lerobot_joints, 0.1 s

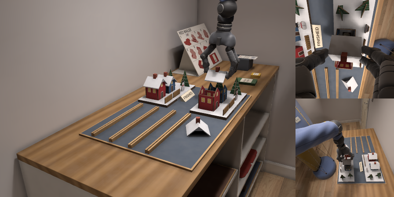R joints 112 56 -121 123 -70 -2 -28, 645 -342 165, 9 0 -100, -100 -3 -9, 79, tips 0 -51 176, 15 50 178, -15 51 178. Torso joints 779. Base. Camera 197 791 513, 55 -75 -37, -81 -58 -4
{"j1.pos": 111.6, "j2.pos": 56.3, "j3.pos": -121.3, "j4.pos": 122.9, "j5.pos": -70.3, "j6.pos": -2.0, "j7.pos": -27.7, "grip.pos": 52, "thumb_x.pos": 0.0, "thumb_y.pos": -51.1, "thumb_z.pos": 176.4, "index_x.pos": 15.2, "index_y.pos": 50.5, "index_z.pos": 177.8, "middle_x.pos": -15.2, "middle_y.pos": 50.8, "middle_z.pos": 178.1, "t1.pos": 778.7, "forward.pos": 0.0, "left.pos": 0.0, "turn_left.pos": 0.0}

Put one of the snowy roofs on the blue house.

{"j1.pos": 109.5, "j2.pos": 57.9, "j3.pos": -122.5, "j4.pos": 121.1, "j5.pos": -68.5, "j6.pos": -4.4, "j7.pos": -32.2, "grip.pos": 42, "thumb_x.pos": 0.0, "thumb_y.pos": -40.9, "thumb_z.pos": 175.4, "index_x.pos": 15.2, "index_y.pos": 40.8, "index_z.pos": 177.0, "middle_x.pos": -15.2, "middle_y.pos": 43.0, "middle_z.pos": 177.8, "t1.pos": 778.0, "forward.pos": 0.0, "left.pos": 0.0, "turn_left.pos": 0.0}
